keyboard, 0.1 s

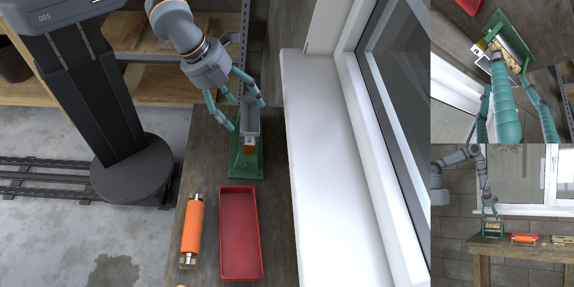R 54 535 484, 50 87 -4, -86 50 7, 96. Camera 702, -2 82 58, 100 2 0

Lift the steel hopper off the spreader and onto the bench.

> d3 f7
